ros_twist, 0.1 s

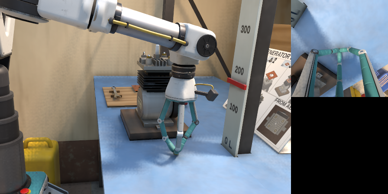R 620 -409 780, 0 0 -100, -94 -35 0, 1, tips 0 -7 197, 6 3 197, -6 4 198. Camera 443 -1052 1121, 13 95 -29, 99 -12 5

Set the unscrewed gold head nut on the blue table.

twist: {linear: {x: -0.004, y: 0.002, z: -0.002}, angular: {x: 0.00, y: 0.00, z: 0.00}}
gripper: {position: 0.009}
thumb: {thumb_x: 0.000, thumb_y: -0.071, thumb_z: 0.020}
index: {index_x: 0.080, index_y: 0.040, index_z: 0.020}
middle: {middle_x: -0.080, middle_y: 0.039, middle_z: 0.020}
